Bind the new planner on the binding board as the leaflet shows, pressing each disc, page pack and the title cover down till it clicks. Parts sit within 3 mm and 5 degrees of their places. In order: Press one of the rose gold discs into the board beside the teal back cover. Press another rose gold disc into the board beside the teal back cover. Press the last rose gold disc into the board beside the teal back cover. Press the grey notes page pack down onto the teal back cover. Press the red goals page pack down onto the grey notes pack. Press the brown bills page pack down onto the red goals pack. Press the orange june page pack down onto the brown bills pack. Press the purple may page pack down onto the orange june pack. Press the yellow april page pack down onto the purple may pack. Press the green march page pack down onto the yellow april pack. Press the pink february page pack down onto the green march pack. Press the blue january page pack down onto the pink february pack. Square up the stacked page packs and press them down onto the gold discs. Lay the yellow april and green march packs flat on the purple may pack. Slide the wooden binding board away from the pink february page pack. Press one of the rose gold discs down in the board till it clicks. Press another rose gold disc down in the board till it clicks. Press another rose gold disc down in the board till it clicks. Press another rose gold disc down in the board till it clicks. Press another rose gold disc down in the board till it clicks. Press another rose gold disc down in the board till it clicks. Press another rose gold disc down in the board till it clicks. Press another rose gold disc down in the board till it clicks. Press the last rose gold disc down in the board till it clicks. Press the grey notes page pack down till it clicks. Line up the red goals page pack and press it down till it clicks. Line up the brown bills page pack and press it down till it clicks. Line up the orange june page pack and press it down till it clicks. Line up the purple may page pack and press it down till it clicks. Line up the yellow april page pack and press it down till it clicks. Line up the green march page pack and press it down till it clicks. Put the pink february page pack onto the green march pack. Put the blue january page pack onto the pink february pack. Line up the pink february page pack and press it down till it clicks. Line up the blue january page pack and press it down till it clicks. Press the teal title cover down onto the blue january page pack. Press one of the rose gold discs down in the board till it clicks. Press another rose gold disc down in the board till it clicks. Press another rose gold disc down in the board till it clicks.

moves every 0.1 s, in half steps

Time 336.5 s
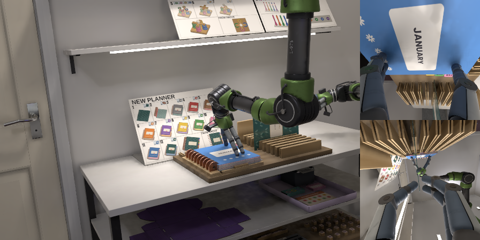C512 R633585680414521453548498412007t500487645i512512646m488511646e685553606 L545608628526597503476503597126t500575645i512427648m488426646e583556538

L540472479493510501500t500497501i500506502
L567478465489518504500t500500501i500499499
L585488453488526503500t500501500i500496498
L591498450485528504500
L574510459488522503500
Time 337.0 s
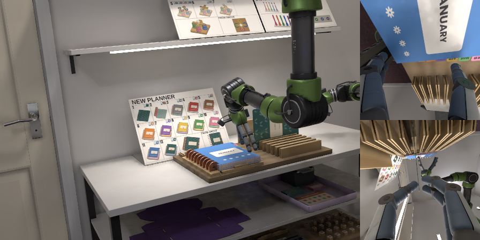C512 R633585679414521453548499412007t500487645i512512646m488511646e685553606 L560605620523597492491510599126t500575646i512427647m488426646e587556532

L547524473493514501500
L522532486
L507532494498502499500
L499524497
L494514495
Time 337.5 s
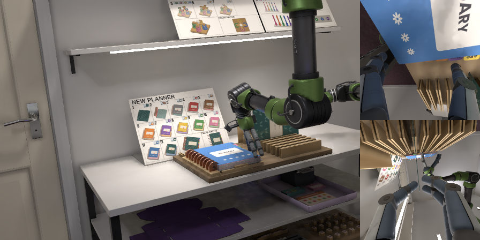C512 R633585680414521453548498412007t500487645i512512646m488511646e685553606 L564611618522597488495513599126t500575646i512426647m488426646e588556528

L492504494
L490500493
L492500494
hold
hold
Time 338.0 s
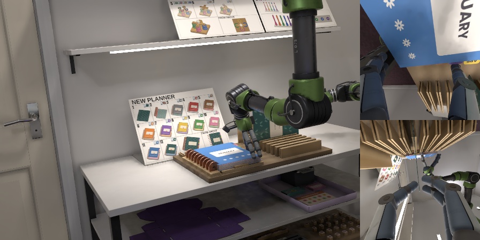C512 R633585680414521453548498412007t500487645i512512646m488511646e685553606 L562611617522597488495513599126t500575646i512426647m488426646e589556529

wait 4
L499498497
hold
hold
L497500497
L495500496
hold
hold
hold
L495500496t500499500
